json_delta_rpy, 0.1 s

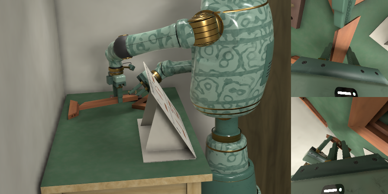R 451 -55 76, 57 69 -44, -63 3 -78, 15. L 499 6 74, 1 0 -100, -70 72 -1, 44. Base. Camera -333 1796 765, 34 -88 -33, -94 -35 -5

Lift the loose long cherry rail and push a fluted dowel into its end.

{"right": {"position": {"x": -6.0, "y": -8.1, "z": 4.6}}, "left": {"grip": 0.31}}
